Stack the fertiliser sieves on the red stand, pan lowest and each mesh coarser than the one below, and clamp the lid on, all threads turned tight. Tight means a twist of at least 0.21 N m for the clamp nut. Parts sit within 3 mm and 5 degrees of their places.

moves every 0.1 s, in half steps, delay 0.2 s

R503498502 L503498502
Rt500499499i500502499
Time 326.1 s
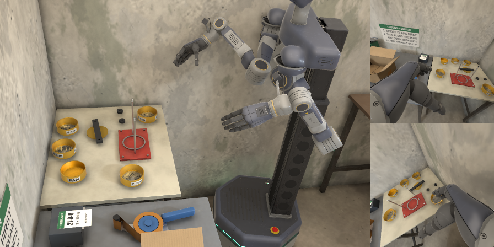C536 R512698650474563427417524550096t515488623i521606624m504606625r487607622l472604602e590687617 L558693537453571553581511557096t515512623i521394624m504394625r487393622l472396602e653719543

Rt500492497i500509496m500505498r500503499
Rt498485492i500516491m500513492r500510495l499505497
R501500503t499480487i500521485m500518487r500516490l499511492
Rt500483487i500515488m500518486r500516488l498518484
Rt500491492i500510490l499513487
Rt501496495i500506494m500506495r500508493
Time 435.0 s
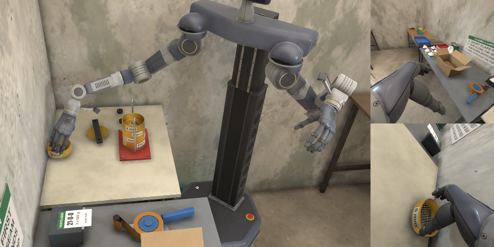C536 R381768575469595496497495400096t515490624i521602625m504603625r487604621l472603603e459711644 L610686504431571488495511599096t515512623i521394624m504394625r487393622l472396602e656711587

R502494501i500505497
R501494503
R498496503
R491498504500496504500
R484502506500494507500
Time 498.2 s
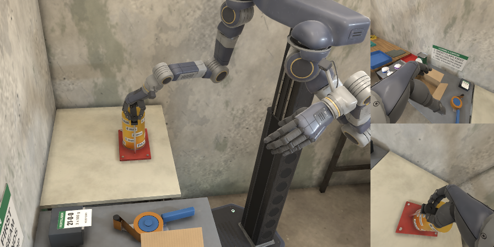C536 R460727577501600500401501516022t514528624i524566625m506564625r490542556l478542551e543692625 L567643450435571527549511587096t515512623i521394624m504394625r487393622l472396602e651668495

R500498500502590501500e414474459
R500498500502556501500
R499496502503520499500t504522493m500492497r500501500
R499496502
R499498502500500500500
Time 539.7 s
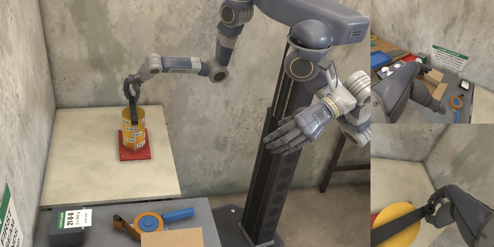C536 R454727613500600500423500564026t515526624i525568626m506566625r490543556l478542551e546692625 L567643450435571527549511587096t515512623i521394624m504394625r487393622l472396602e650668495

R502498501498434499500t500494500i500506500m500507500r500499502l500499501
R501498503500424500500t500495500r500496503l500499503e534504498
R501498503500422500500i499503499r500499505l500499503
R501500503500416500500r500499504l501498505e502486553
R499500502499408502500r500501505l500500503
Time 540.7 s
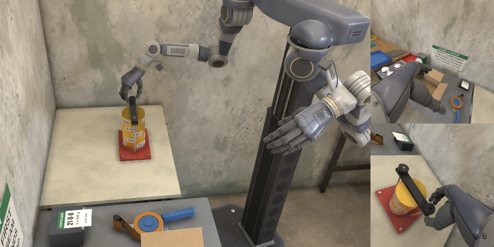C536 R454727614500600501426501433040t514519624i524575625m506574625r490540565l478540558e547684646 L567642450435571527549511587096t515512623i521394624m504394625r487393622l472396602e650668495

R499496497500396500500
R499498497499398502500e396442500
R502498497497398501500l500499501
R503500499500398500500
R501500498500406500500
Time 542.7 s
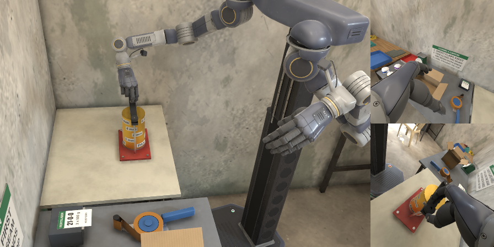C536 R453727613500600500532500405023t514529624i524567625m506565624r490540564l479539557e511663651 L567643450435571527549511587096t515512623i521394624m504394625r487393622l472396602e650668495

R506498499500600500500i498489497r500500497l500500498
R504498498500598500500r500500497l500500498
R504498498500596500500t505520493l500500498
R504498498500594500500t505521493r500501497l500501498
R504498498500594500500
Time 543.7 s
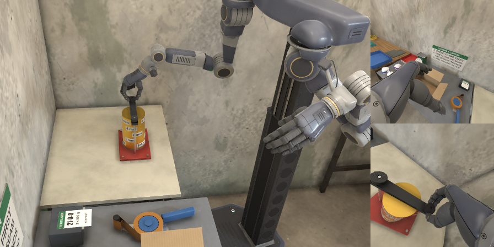C536 R454727614501600500400501492022t514529624i523567625m506564625r490541557l478541552e553690633 L567642450435571527549511587096t515512623i521394624m504394625r487393622l472396602e651668495

R501498498502576501500e468498498
R501500498501578498500
R501500498501582498500
R500498500502588501500
R500498500502594501500e405476501
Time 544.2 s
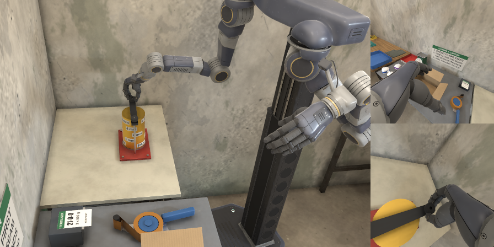C536 R454727613501600499423501563022t515529624i523567625m506564625r490543556l478542551e548692626 L567642450435571527549511587096t515512623i521394624m504394625r487393622l472396602e650668495

R500498500503574499500
R498498499501536498500
hold
hold
hold
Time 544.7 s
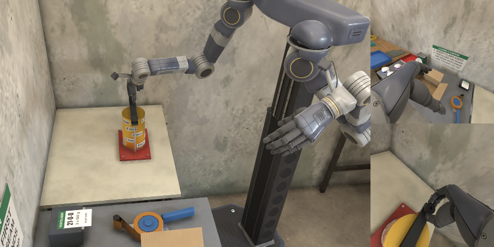C536 R454727613500600500471500596022t514529624i523567625m506564625r490543556l478542551e529688626 L567643450435571527549511587096t515512623i521394624m504394625r487393622l472396602e650668495

R499496502500494500500t502511497i499494499m500495498
R499496502500488500500t499500500i500499500m500499500
R499496502502484501500t500499500i500501500m500502500
R499496502500476500500t500498500i500503500m500503500
R502496501500450500500t500497500i500504500m500504500
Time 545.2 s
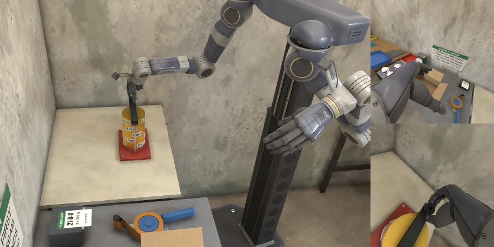C536 R454727613501600500466500594024t514527624i523568625m506565625r490543556l478542551e530688626 L567643450435571527549511587096t515512623i521394624m504394625r487393622l472396602e651668495

R502498501500422500500t500493500i500507500m500508500r500499502l500499501e578520507
R503498502499414502500i500504500m500508500r500497503l501497503
R503498502499418502500m500505500r500499505l500499504
R502498501500422500500r500499504l500499503e554508487
R499500502500424500500t501500500l501499506
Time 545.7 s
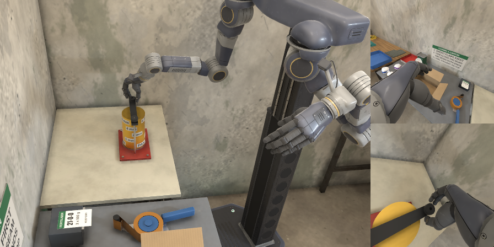C536 R454726613501600499418501558039t514520624i523574625m506574625r490541558l478540553e545692627 L567643450435571527549511587096t515512623i521394624m504394625r487393622l472396602e651668495

R499500502500424500500r500500502e520494520
R499500502500420500500r500500502
R501502503500414500500r500500502e489472581
R502500504500410500500r500500502
R501500506500408500500r500500502
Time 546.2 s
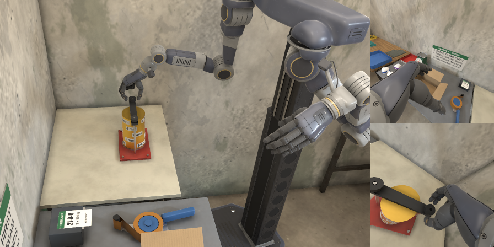C536 R453726613501600500401501486040t515519624i523574625m506575625r490541563l479539559e553691630 L567643450435571527549511587096t515512623i521394624m504394625r487393622l472396602e650668495

R502500501500408500500r500500502
R500500500498408499500
R500498500498406499500
R500498500500404500500
R499498497499402502500
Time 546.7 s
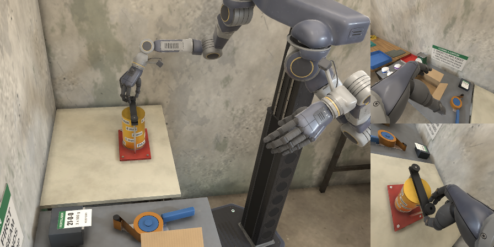C536 R453727614501600501448501415040t515519624i523574625m506575625r490541566l479539559e541678653 L567642450435571527549511587096t515512623i521394624m504394625r487393622l472396602e650668495

R500498496497402501500
R501498498500404500500e401446477
R503500499500404500500
R503500499500410500500
R503500499500444500500
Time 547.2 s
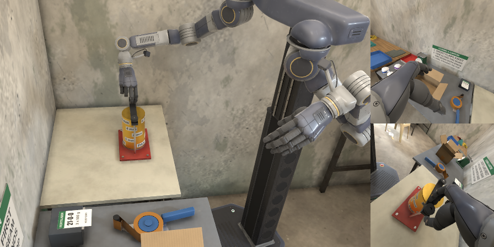C536 R453727613500600500538501407040t515519624i523574625m506575625r490541566l479539559e515664652 L567642450435571527549511587096t515512623i521394624m504394625r487393622l472396602e650668495

hold
R503498502
hold
Rt500504500i500497500m500496500
R502500501500504500500t500512500i500489500m500488500
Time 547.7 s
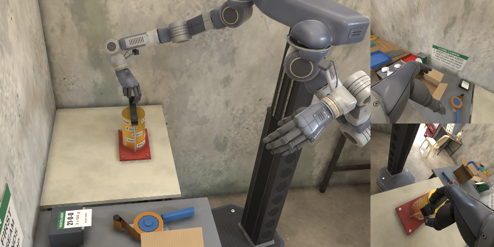C536 R453727613500600500567500426040t515519624i523574625m506575625r490541566l479539559e504658646 L567642450435571527549511587096t515512623i521394624m504394625r487393622l472396602e650668495

R500502500500506500500i500489500
R503502499500508500500t500501500i500499500m500499500
R503500499499516502500t500507498i500498499m500498498r500500499l500500499
R502500501499548502500t501517495i499494498m500494497r500500497l500500498e542520531
R501500503500582500500t502523492i499491497m500491496l501500497
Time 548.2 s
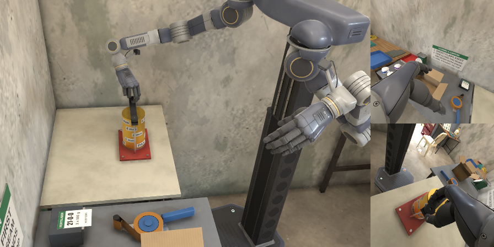C536 R453727613500600500562500422027t515525625i524568625m506567625r490541566l479539559e505659646 L567643450435571527549511587096t515512623i521394624m504394625r487393622l472396602e650668495

R503500502500596500500t503517495i499492498m500494498r500500497
R504498500500598500500t505517495i498491497m500494498r500500497l501501497e599550528
R504498500500598500500t506518494i498490497
R504500500500598500500t506520494i498487497m500491497r500500497l500500498
R503498499500596500500l500500498e592548483
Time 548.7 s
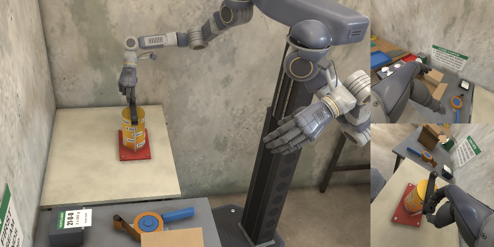C536 R453727614500600500487501401022t513529623i524568625m506565624r490541561l479539555e524669655 L567642450435571527549511587096t515512623i521394624m504394625r487393622l472396602e651668495

R504498498502594501500r500501497l500500498
R506500499502592501500
R504500498500590500500
R504498498500592500500t506521493r499501498l500501499
R502498497502592501500
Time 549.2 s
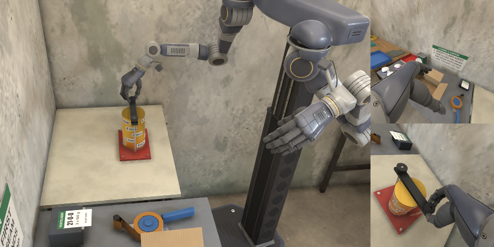C536 R453727614500600500414500449022t514529624i524567625m506565624r490541558l479540552e548683648 L567642450435571527549511587096t515512623i521394624m504394625r487393622l472396602e651668495

R501498498503588499500
R501498498501584498500r500501499l500501499
R501500498502580501500e478504479
R501500498502576501500
R501500498501578498500
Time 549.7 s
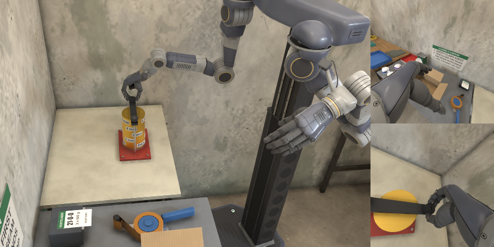C536 R454727614501600499405501530022t514528624i524567625m506564624r490542556l478541551e553693626 L567643450435571527549511587096t515512623i521394624m504394625r487393622l472396602e651668495

R500500500501584498500
R500500500503592499500e405476508
R500498500503590499500t507521493m499493498
R498498499503556499500
hold
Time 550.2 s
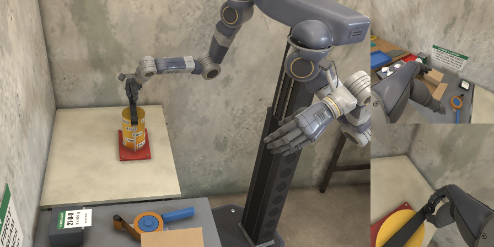C536 R454727613500600499456500590022t514528624i524567625m506564624r490543556l478541551e537689627 L567643450435571527549511587096t515512623i521394624m504394625r487393622l472396602e650668495

hold
R499498502500500500500
R499498502
hold
hold
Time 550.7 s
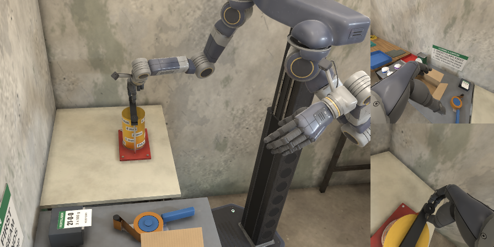C536 R454727613500600500471500596022t515528624i524567625m505564624r490543556l478541551e529687626 L567643450435571527549511587096t515512623i521394624m504394625r487393622l472396602e650668495

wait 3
R499498502501494498500t503510498i499494499m500497499
R499498502501488498500t500499500i500501500m500501500
R499496502500484500500t500498500i500502500m500502500
R499496502500476500500t500498500i500503500m500503500
R499498502500448500500t500497500i500503500m500504500e547512511
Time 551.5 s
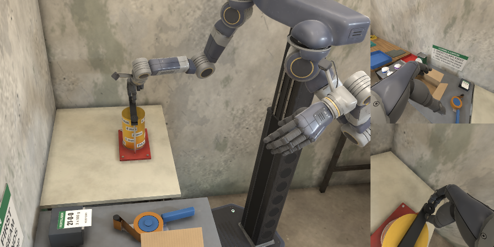C536 R454727613500600500468500595024t515527624i524568626m505564625r490543556l478541551e530688626 L567643450435571527549511587096t515512623i521394624m504394625r487393622l472396602e650668495

R501498503500420500500t500493500i500506500m500508500r500499502l500499501
R503498502500414500500t500493500i500504500r500499503l500499503
R503498502500418500500t500495500m501505501r500500505l501498506e572514487
R502500501500422500500t500499500r500500505l500500504
R500500500500424500500r500499503l500500502e538502500
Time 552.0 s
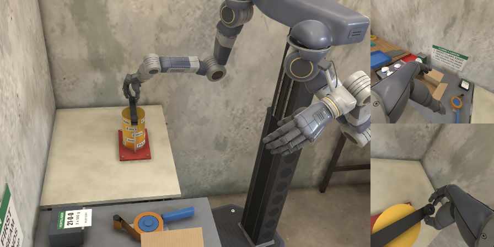C536 R453727613501600500423501564039t515520624i524574626m505573625r490542557l478541552e545691627 L567643450435571527549511587096t515512623i521394624m504394625r487393622l472396602e650668495

R499500502500422500500r500500502l500500502
R500500504500418500500r500500502e505484555
R501500503499414502500r500500502
R502500504500412500500r500500502l501500502
R502502504501410498500
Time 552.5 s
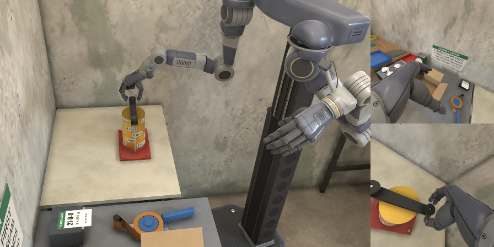C536 R453727613501600500400501493041t515519624i524574626m506575626r490542563l478540557e553691632 L567643450435571527549511587096t515512623i521394624m504394625r487393622l472396602e650668495

R502500501498410499500r500499501
R500498500498410499500r500499501
R500498500500408500500
R498498499500404500500r500499501
R499498497498402499500e402446508
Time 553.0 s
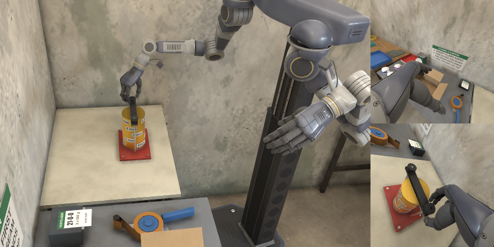C536 R453727614500600501440501420041t515519624i524574626m506575626r490541565l479540559e541678653 L567642450435571527549511587096t515512623i521394624m504394625r487393622l472396602e650668495

R501498498497402501500
R501498498499404502500
R501500498500404500500
R503500499500410500500e416454453
R503498499500444500500
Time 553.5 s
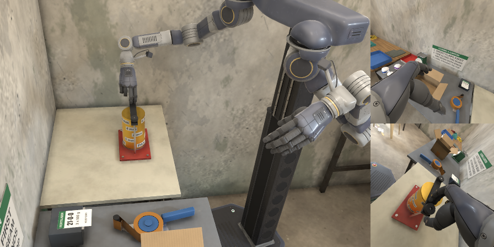C536 R453727613500600500528500404041t515519624i524574626m506575626r490540566l479540559e515664653 L567642450435571527549511587096t515512623i521394624m504394625r487393622l472396602e651668495

hold
hold
hold
hold
hold
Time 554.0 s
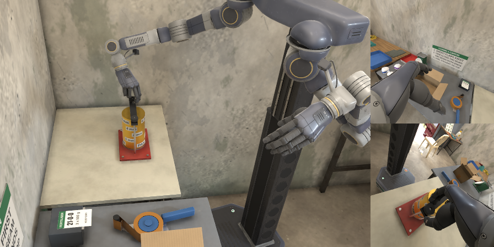C536 R453727613500600500566500425041t515519624i524574626m506575626r490540566l479540559e504658646 L567643450435571527549511587096t515512623i521394624m504394625r487393622l472396602e651668495

R501500498
R501500498
hold
hold
R502500501499504502500t500504500i500495500m500495500
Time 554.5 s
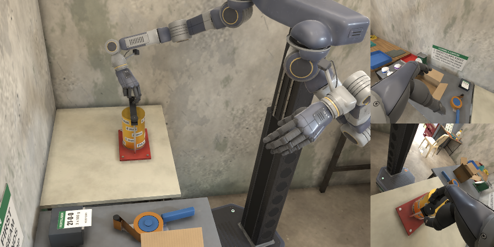C536 R453727613500600500566500425041t515519624i524574626m506575626r490540566l479540559e504658646 L567643450435571527549511587096t515512623i521394624m504394625r487393622l472396602e650668495

R502500501499508502500t500512500i500487500m500487500
R502500501500508500500t500512500
R502500501500514500500t500509500m500494499
R502500501500548500500t501504498i499495498
R503502502500582500500t502513496i498492497m500493497r500501498l500500498e575536543
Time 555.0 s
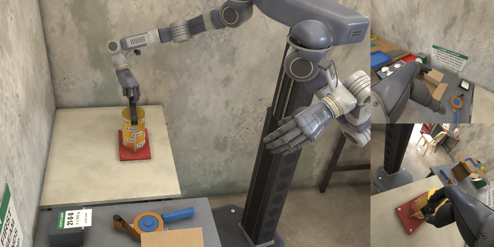C536 R453727613500600500561500421025t515525625i524566627m506565626r490540566l479540559e505659647 L567642450435571527549511587096t515512623i521394624m504394625r487393622l472396602e651668495

R502500504500596500500t503521493i498488496m499490496r500500497
R502500504500598500500t503523493i498488496m499489495r500500497l501500497
R503500502500598500500t504523493i498487496m499488495r500500497
R502500501500596500500r500500497l501500498e596546502
R502500501502594501500i498487496r500500497l500500498
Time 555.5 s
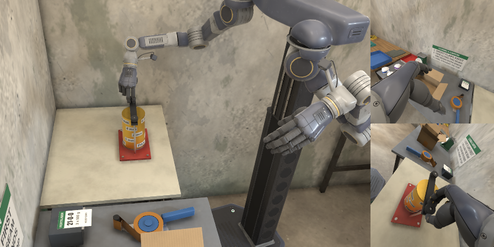C536 R453727613500600501486501401023t514527624i524565626m506565625r490540563l479540557e524669655 L567642450435571527549511587096t515512623i521394624m504394625r487393622l472396602e650668495

R503500502502592501500r500500497l500500498
R503500502500588500500
R503500499500586500500r500501497l500501498
R503500499500588500500
R502498501500590500500
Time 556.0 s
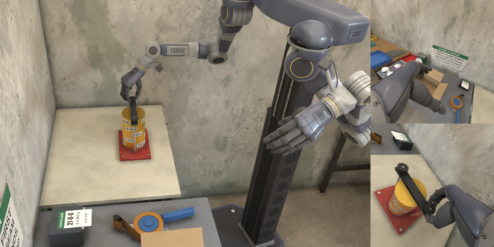C536 R453727613500600501415501448023t515527624i524565626m506565625r491540559l479540554e547682649 L567642450435571527549511587096t515512623i521394624m504394625r487393622l472396602e651668495

R502498501500588500500m500489496r499501499l500501498
R503500499501586498500
R504500500501582498500e478506472
R504500500501580498500r500501499
R503500502501582498500
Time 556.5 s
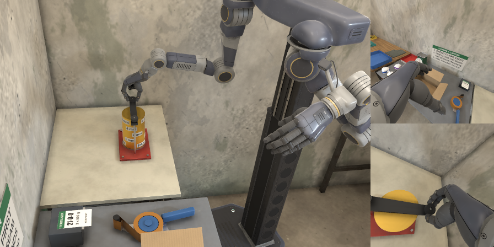C536 R453727613500600499404501529023t514527624i524564626m506565626r490541557l478542551e554692626 L567643450435571527549511587096t515512623i521394624m504394625r487393622l472396602e651668495

R503500499501586498500
R503500499501592498500t504520494i498489497m500491496r500501499e406478506
R503498499500588500500t504522493i497488496m500489495
R503498499500556500500t504523493i497487496
Rt503520494i498488496m499491496
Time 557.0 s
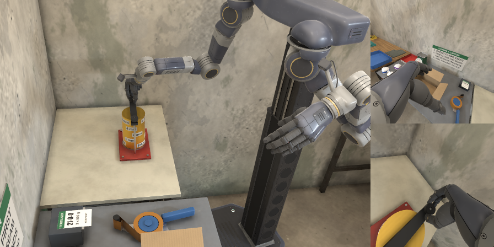C536 R454727613500600500456500590023t515526624i525565626m507565625r490543556l478542551e536689627 L567643450435571527549511587096t515512623i521394624m504394625r487393622l472396602e650668495

R503498499500502500500t503522493i498487496m499490496
Rt503520494i498488496
Rt503516496i498490497m500492497
Rt503518495i498489497m500491497
Rt503521494i498488496m500490496
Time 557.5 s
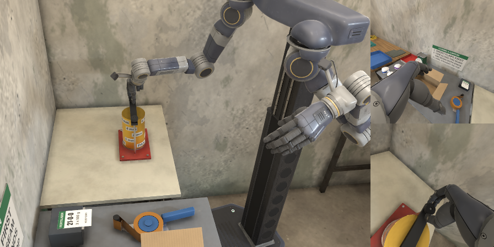C536 R454727613500600500471500596024t515526624i524565626m506565625r490543556l478542551e529687626 L567642450435571527549511587096t515512623i521394624m504394625r487393622l472396602e650668495

Rt503523493i498486496m499489496
hold
Rt503520494i498488496m499490496
R502498501500496500500t501509498i499494498m500495498
R502498501500490500500t500499500i500501500m501500500
R502496501500486500500t500498500i500502500m501502500
R502496501500482500500t500497500i500503500m500503500
R502498501500458500500t500497500i500503500m500504500e539510513
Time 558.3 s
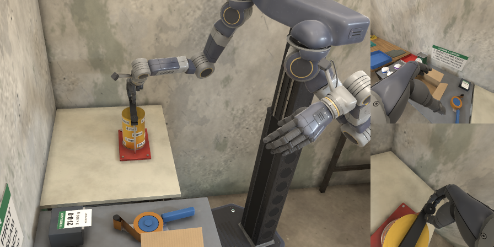C536 R454727613501600500468500595025t515526624i524566626m506565626r490543556l478542551e530688626 L567643450435571527549511587096t515512623i521394624m504394625r487393622l472396602e650668495

R501498503500426500500t500494500i500508500m500508500r500499502l500499501
R502498504499414502500t500496500i499506500r500498506l500498505
R503498502499416502500m500504499r500499504l500499504e579516489
R502498501500420500500r500498504l501499506
R499498502500424500500r500499505
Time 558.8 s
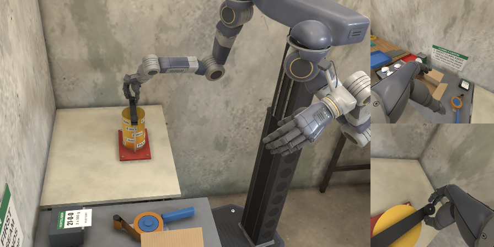C536 R453727613501600500425501567039t515520624i524574626m507574626r490541558l478540552e544691627 L567643450435571527549511587096t515512623i521394624m504394625r487393622l472396602e651668495

R499500502500422500500l501499504e525494521
R499500502500418500500l500500502
R500500504500414500500r500500502e491470584
R502500504500408500500
R502502504500406500500
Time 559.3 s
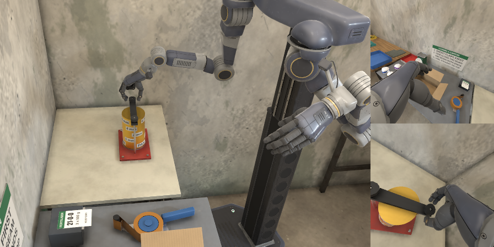C536 R453727613501600501400501496041t515519624i523575626m506575625r490540565l479539559e553691632 L567643450435571527549511587096t515512623i521394624m504394625r487393622l472396602e650668495

R501500503498406499500
R502500501498406499500
R500498500500404500500
R499498497500402500500
R499496497498400499500
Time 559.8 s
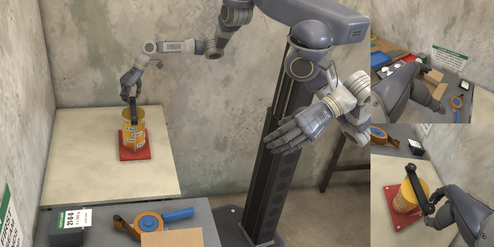C536 R453727614500600501440501420041t515519624i523575626m506575625r490540566l479539559e541677654 L567642450435571527549511587096t515512623i521394624m504394625r487393622l472396602e650668495

R501498498498400499500
R501498498499400502500e399446473
R501500498499400502500
R503500499500402500500
R503500499500432500500
